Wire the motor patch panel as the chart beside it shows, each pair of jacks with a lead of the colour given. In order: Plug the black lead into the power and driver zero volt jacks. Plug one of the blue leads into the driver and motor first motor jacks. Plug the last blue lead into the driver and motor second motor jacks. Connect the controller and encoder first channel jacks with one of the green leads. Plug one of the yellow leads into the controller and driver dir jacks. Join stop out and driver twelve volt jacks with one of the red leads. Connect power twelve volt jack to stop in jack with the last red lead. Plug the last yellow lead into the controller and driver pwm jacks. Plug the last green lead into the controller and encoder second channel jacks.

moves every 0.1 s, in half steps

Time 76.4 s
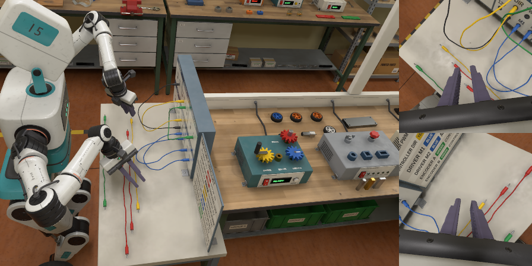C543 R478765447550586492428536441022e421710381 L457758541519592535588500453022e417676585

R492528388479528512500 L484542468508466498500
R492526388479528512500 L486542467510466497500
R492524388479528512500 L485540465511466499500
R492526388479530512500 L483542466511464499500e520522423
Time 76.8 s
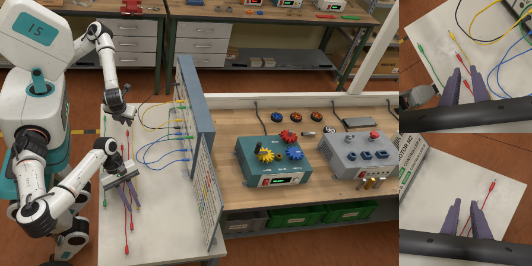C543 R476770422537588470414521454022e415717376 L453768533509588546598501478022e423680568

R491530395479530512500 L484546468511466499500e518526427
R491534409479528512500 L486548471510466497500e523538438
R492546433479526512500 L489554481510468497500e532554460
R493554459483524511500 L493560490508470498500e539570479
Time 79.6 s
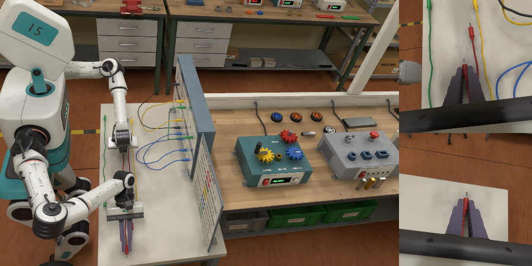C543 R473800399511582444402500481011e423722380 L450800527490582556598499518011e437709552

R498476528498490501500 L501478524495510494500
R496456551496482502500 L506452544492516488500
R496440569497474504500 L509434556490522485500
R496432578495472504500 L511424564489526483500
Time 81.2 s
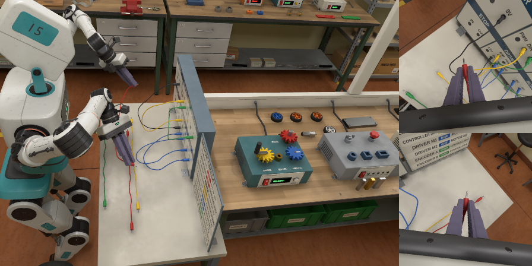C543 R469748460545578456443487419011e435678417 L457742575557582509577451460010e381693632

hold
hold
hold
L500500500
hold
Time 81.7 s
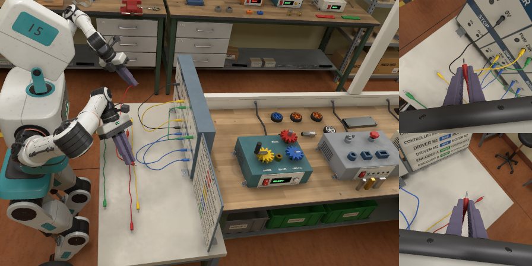C543 R469748460545578456443487419011e435677417 L457742575557582510578451460010e380694633

B500500505
B500500519
B500500537
L499500503 B500500550
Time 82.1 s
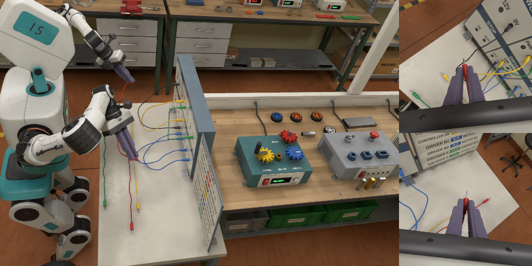C543 R472748469548578460450487415011e440678421 L451742583555582514581451466010e373694634

R499498503 L497500504 B500500554
R501500502 L498500501 B500500549
B500500536
B500500517
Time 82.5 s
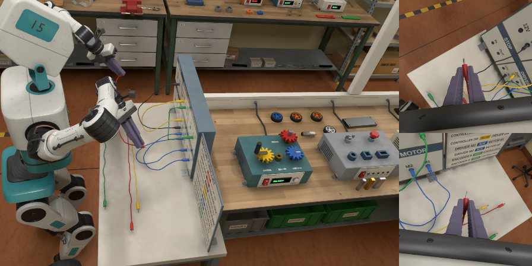C543 R476748484553578466461487409011e451677434 L440742594553582521584451477010e353694634

R500500496 L503500496
hold
hold
hold
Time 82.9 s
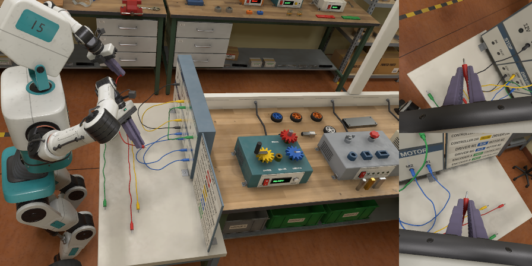C543 R476748483553578467461487409011e451678434 L440742593553582521584451477010e353694634

R500498518500496500500 L510504506499504498500
R499496538498492501500 L520510513498510496500
R498494568496486502500 L535518525496516491500
R496494591495480503500 L548524534494520487500
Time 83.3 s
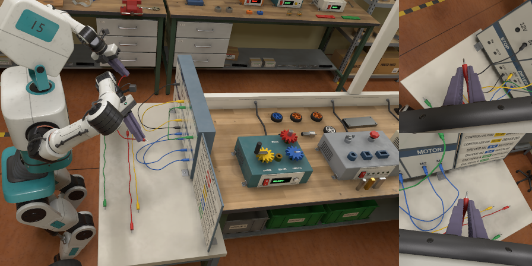C543 R475747494554578469469485406011e452676441 L446744597558580514580447471010e351699636

R496492605495478503500e498490588 L554526538494524487500
R496490609496476502500e494492588 L556526537494526487500
R495490612496476502500e492498584 L559526538493526486500
R497492611496474502500e490504583 L559526538493526486500
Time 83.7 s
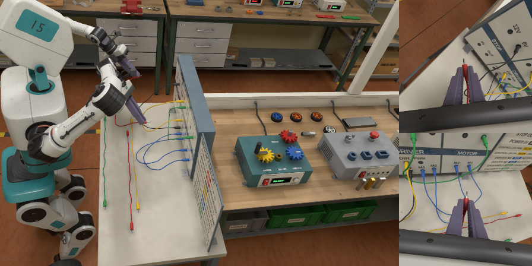C543 R474745519558578476486480403011e452675462 L459751606566575498568439459010e347709640

R497492613496474502500e488508580 L557528539493528486500
R497490611496476502500e485512579 L557526539493528486500
R495490612496476502500e481516579 L555526540493526486500
R497492611496476502500e477518576 L556526537493524486500
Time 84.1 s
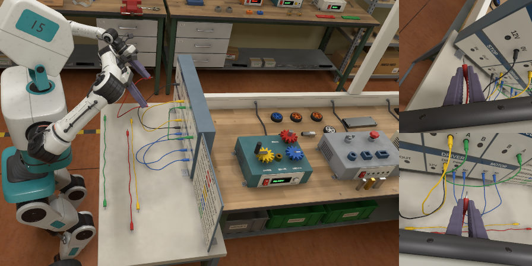C543 R473743544559579483504476403011e448678480 L472757614571567479552430451010e349715641

R503498601496476502500 L554526529495524485500
R510508589498480501500 L551526517495522485500
R524530562500486500500 L544528494494520487500
R538550537500492500500 L538530473495516489500
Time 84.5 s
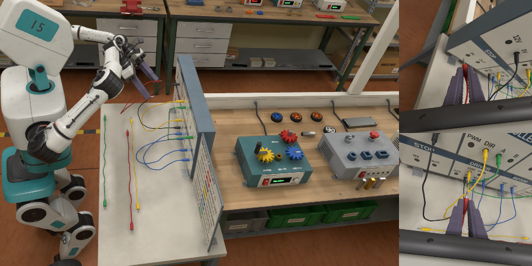C543 R476748561560579489517474405011e445684494 L482763615573559464536423447010e357720641

R547562519 L534532456495514489500
R550568511 L533532448493514490500
R551570508 L529532446493514490500
R551570508 L529532446495514489500
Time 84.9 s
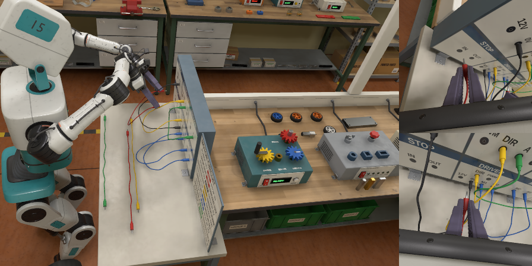C543 R488763563560579489517474405011e450693497 L489771604572551453524418448010e365726641

R549572509 L529532446493514490500
R549570509 L530532447494512492500
R546568508 L529532450494512492500e538556486
R542562508 L526528454496512491500e532560484
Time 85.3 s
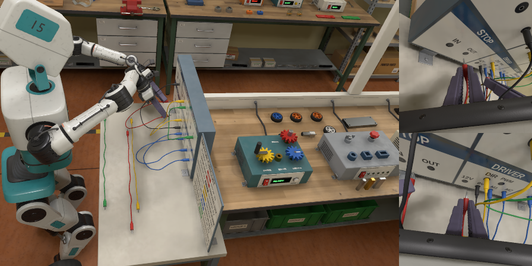C543 R498779565560579489517474405011e453704500 L496778592570544444513415450010e373736638

R532546506 L519522466496508493500e520550486
R521528503 L512512479497506495500
R510514502 L504506489
R503504501
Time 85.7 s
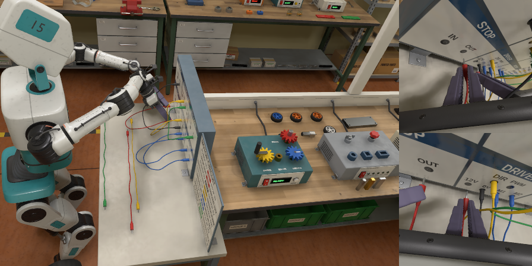C543 R502784566560579489517474405011e454710501 L498780588569541440508413451010e377744636

hold
L500500500
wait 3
R499500498
hold
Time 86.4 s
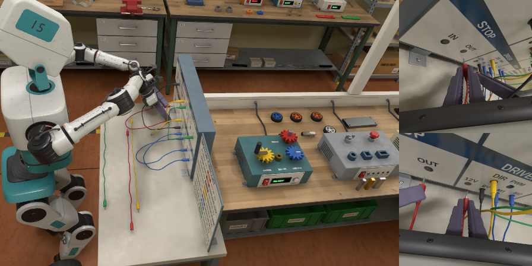C543 R502784566560579489517474405011e454709501 L498780588569541440509413451010e377744636

R500500500
hold
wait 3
Re509516496
Re517530489
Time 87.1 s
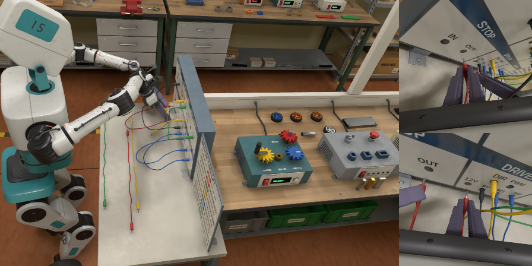C543 R502784566560579490517474405011e455711501 L498780588569541440509413451010e377744636

Re519538489
Re513530494
R503500501498502505500 L503500501
R505500502496504511500 L504500500e503510496
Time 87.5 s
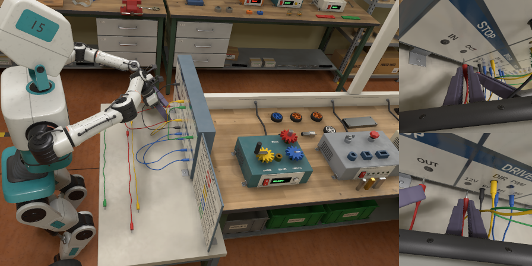C543 R502784566559580489517474405011e457717500 L498780588569541440509414451010e377744636

R510500502497504517500 L506500499e505512496
R511500504496504520500 L507498501e505512496
R509500505497504517500 L507498501
R505500502499504512500 L505500502
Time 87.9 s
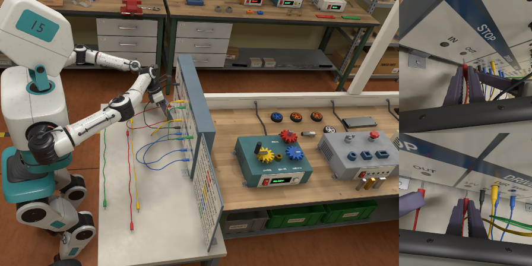C543 R504784566547587485517474405011e454720504 L500780588569541440509413451010e378746635

hold
hold
hold
hold
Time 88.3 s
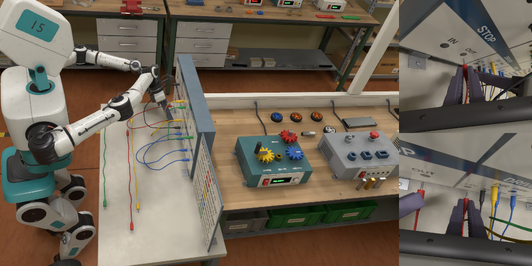C543 R505784566545588484517474405011e453720505 L500780588569541440509413451010e378746635

hold
R508500503e496514506 L507500501
R514500502e494518510 L514500502e513512491
R509502500 L520500504e519514489
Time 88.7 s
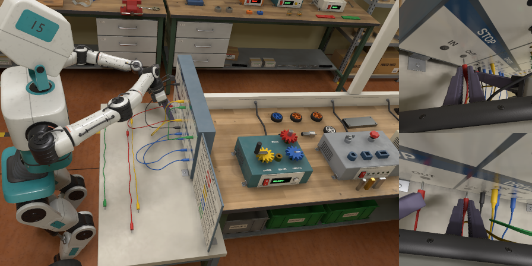C543 R506784567544588484517474405011e452722506 L502780588569541440508413451010e380748634

L519502502e519512489
R500500500 L512500501e510508493
L506500504
hold
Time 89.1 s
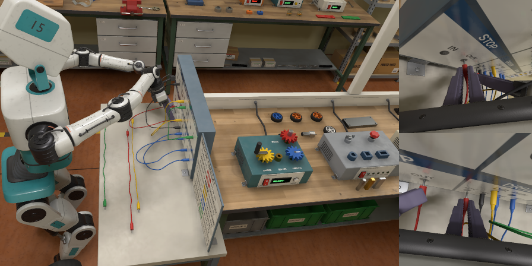C543 R507784567545588484517474405011e452722506 L504780588569541440508413451010e382749632

L502500504500498500500
hold
hold
R503502501506500499500 L493500504
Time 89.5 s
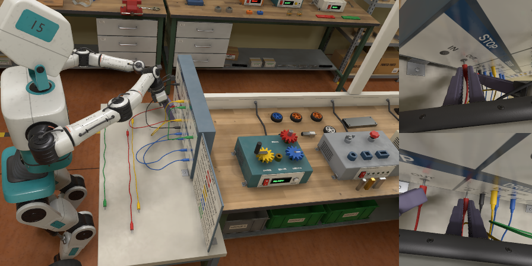C543 R507784567545588485517475405011e452722506 L504780588569541440509413451010e382749632

R505504502511498499500 L487500502
R510500502509498500500
R514498502
R520500504 L507500501
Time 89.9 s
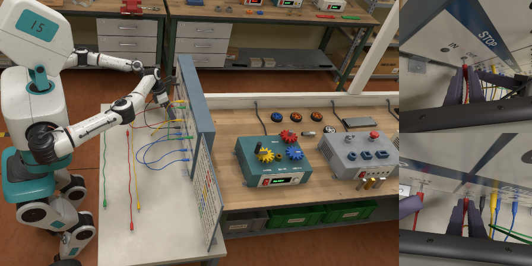C543 R509784567545589490518480404011e456722502 L502780589569541441509413451010e380749633

R523502502499500498500 L515500504
R530502501500500496500 L520500508500498500500
R533502499501500493500 L523500515501492497500
R542502499502500490500 L523500520
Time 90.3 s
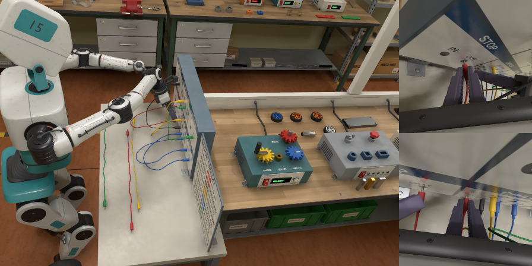C543 R510784567545589489518479404011e454723505 L505780589569541441509413451011e383750632

R543504497502502490500 L524500522500492496500
R536504496 L519502520
R534504497 L518500518
R521504498500500496500 L508500512501496502500
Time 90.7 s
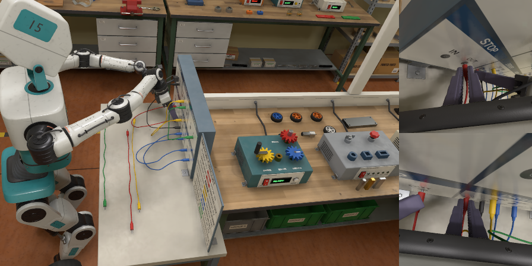C543 R511784567546588489518479404011e453723505 L506780589569540440508413451010e384750631

R512502501500500500500 L500500504501498502500
R507502501 L499500503
L499500503500500500500
hold
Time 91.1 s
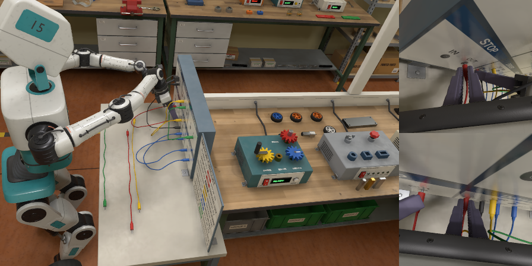C543 R511784567545589489518479404011e453723505 L506780589569541440509413451010e384750632

hold
L504500503
L509500505500498500500
L513498509499496498500
L519498515501494497500
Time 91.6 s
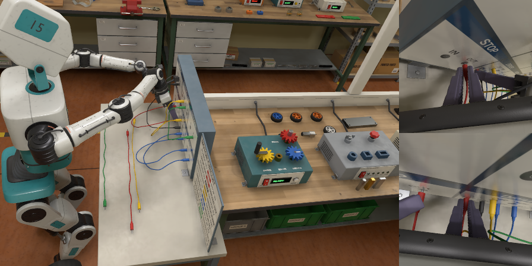C543 R511784567545589489518480404011e453723505 L506780589569541440509413451010e384750631

L523496520501492497500
L526496521500490496500
L528496522
L528496520502490495500
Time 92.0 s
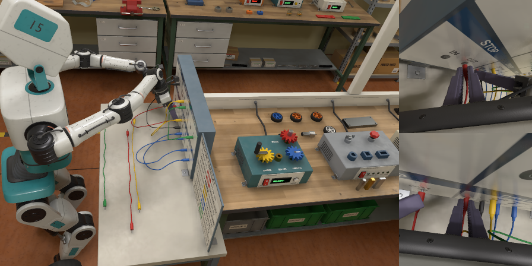C543 R511784567545589490518480404011e453723505 L506780589568541439509413452010e385750631

L522498514503492496500
L516500505502496499500
L514500506
hold
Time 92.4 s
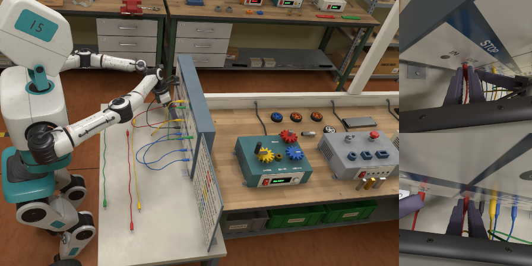C543 R511784567545589489518480404011e453723505 L506780589568541439509413451011e385750631

hold
L520498513500492496500
L525496519500490496500
L529496523502488495500
L533496526502486495500
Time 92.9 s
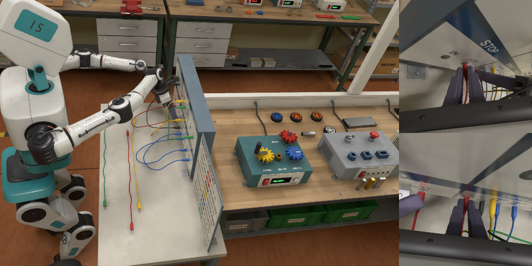C543 R511784567545589490518480404011e453723505 L506780589568541439509413451011e385750631

L533494526
L532496524
L523498515500492496500
L514500506501496497500
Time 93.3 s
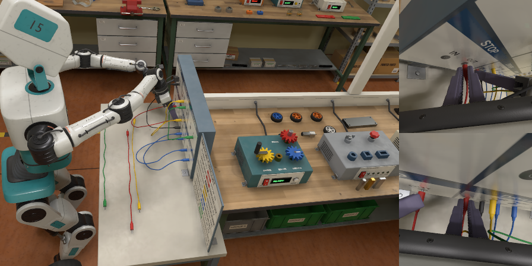C543 R511784567545589490518480404011e453723505 L506780589568541439508413451011e385750630

L513500505
L513500505502496499500
hold
hold
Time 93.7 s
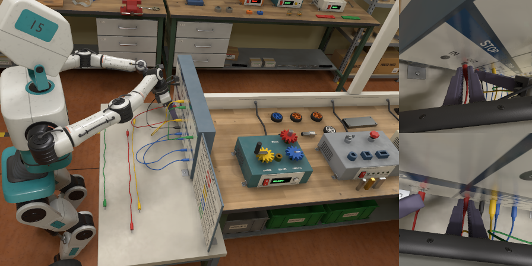C543 R511784567545589489518480404011e453723505 L506780589568541439509413451011e385750631

L519498511500492496500
L522496518500490496500
L527496523500488496500
L533494526501488493500
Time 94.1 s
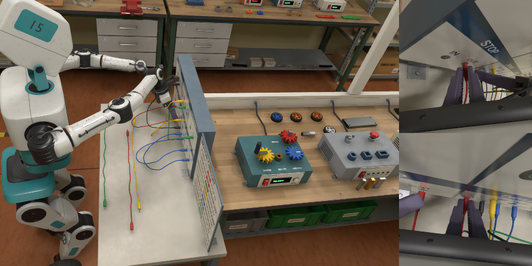C543 R511784567545589490518480404011e453723505 L506780589569541440509413451011e385750631

hold
L528494526
hold
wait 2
L520496519501490497500
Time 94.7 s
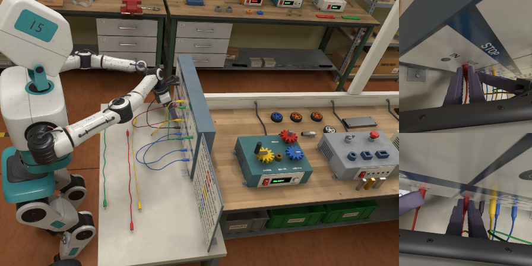C543 R511784567545589490518480404011e453723505 L507780589569540440508413451011e386751630

L517496516501492497500
R504504500 L510498511501494497500
R503502501499500498511 L504500505502498499511
R500500500 L500498504
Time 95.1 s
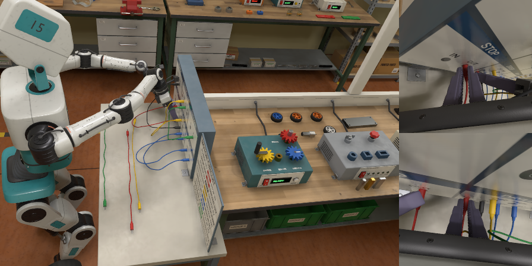C543 R511784567545589489518480404011e454722505 L507780589569541440509413451011e385750630

R496494500 L492496506
R478476500500500496500 L473488518500498500500e471484519
R454458498498498492500 L454482525501496502500
R436448491497496486500 L443474528503494505500
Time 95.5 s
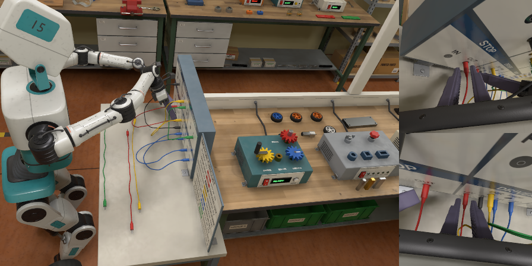C543 R506779567549587489518479404022e456718501 L502777593570542442510414451022e379747634

R421444485496496482500 L436472529504492507500
R418440478497498484500 L436464529507486510500
R418438473498500487500 L438456524509482513500
R421434465499504494500 L444446517511478517500
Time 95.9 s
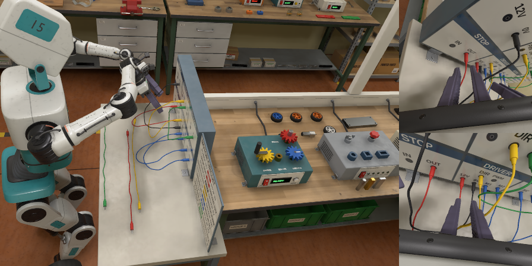C543 R489766563560580490517475405022e457707496 L488769599572550452522417448022e364737640

R425430461e485436483 L445440516511476519500
R429432459498506501500e471416481 L447440515511474519500
R431438456498510501500e459408480 L447444510511474519500
R446458440500516500500e463418469 L452462501511476519500
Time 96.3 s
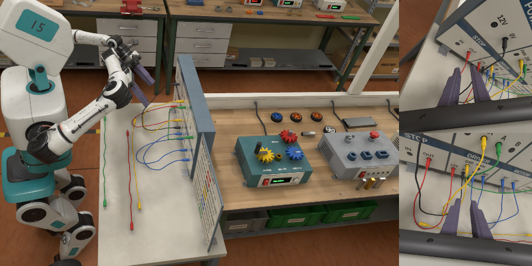C543 R473751554561578487512475404022e452690491 L475756603572563472543427447022e355726642

R464480422502524499500e471432459 L458482492511476517500
R483504406504532500500e487450451 L466502481510478515500
R495520395504536500500e505472446 L470514475510480515500
R499528389504538498500 L472518471508480516500
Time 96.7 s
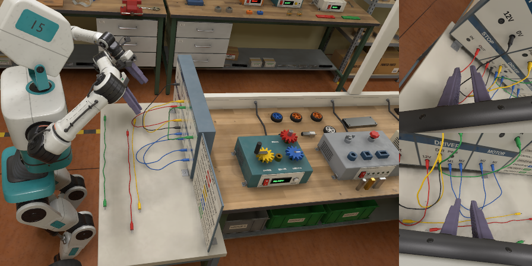C543 R468751534558578477491478403022e449678480 L467755599568573490560437450022e356722642

R501528388504538498500 L472518469508480516500
R498528387505540497500 L469520468509480513500
R498528387505540497500 L469520468509480513500
R499528389504538498500e514498437 L470518470510480515500
